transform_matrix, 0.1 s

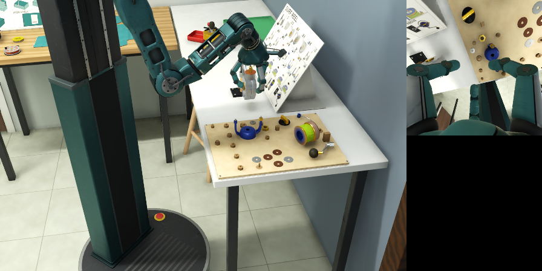R 284 338 165, 2 3 -100, -9 -100 -4, 61, tips 0 -39 146, 34 19 146, -34 20 146. Base. Camera 910 -818 883, -48 66 -57, 82 57 -3
matrix: 0.996 -0.088 0.018 0.284 -0.089 -0.995 0.034 0.338 0.015 -0.035 -0.999 0.165; gripper: 0.061; thumb: 0.000 -0.039 0.146; index: 0.034 0.019 0.146; middle: -0.034 0.020 0.146
base: 0.000 0.000 0.000

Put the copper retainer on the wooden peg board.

matrix: 0.999 0.034 0.022 0.267 0.033 -0.998 0.053 0.381 0.023 -0.053 -0.998 0.190; thumb: 0.000 -0.039 0.147; index: 0.033 0.019 0.146
